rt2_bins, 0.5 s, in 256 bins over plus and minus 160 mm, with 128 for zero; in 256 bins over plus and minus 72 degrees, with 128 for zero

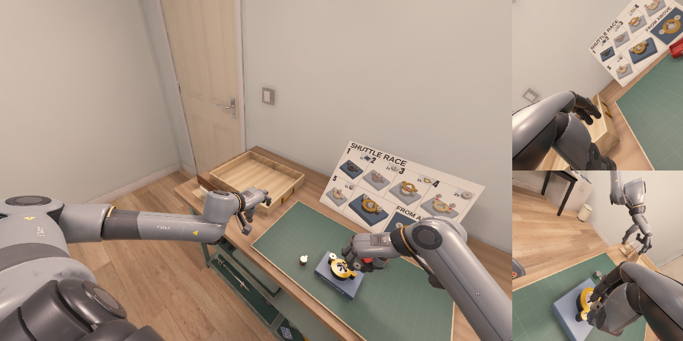R 526 -58 901, 4 2 -100, -12 99 2, 12, tips 17 32 123, 25 60 124, 6 61 124, -14 43 56. L 551 280 925, 34 5 -94, -92 21 -32, 69, tips 16 -4 124, 27 -89 125, 6 -89 125, -13 -40 67. Camera 128 44 1439, 71 41 -57, 50 -87 0

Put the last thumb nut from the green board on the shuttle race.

0 130 127 119 126 132 132 255 128 128 128 128 128 128 128 129 128 128 128 129 128 128 128 128 128 128 71 128 128 128 128 128 128 128 128 128 128 128 128
